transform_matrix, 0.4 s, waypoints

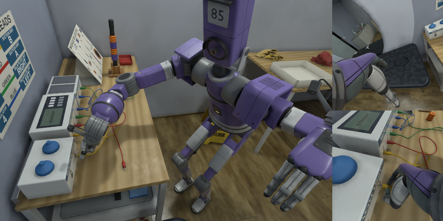R 656 -194 806, 54 14 -83, -45 -79 -42, 1, tips 18 35 106, 19 57 107, 7 45 63, -10 43 55. L 372 390 1165, 0 0 -100, -100 0 0, 96, tips 15 12 123, 21 -106 124, 4 -106 125, -13 -107 122. Base. Camera 728 386 1517, -52 -57 -64, -78 62 8
right matrix: 0.712 -0.447 0.542 0.656 -0.600 -0.788 0.139 -0.194 0.365 -0.423 -0.829 0.806; gripper: 0.001; thumb: 0.018 0.035 0.106; index: 0.019 0.057 0.107; middle: 0.007 0.045 0.063; ring: -0.010 0.043 0.055
left matrix: 0.000 -1.000 0.000 0.372 -1.000 0.000 0.000 0.390 0.000 0.000 -1.000 1.165; gripper: 0.096; thumb: 0.015 0.012 0.123; index: 0.021 -0.106 0.124; middle: 0.004 -0.106 0.125; ring: -0.013 -0.107 0.122
base: 0.000 0.000 0.000

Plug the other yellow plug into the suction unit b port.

right matrix: 0.711 -0.448 0.542 0.666 -0.601 -0.787 0.138 -0.200 0.365 -0.424 -0.829 0.807; gripper: 0.000; thumb: 0.022 0.054 0.094; index: 0.023 0.039 0.095; ring: -0.010 0.043 0.056
